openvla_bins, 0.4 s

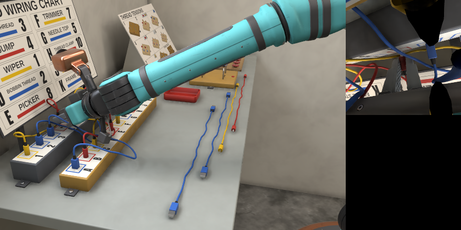R -293 9 897, -80 25 55, -45 36 -82, 11. Base. Camera 455, 0 -91 -41

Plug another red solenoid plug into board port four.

129 130 128 128 128 128 0 128 128 128
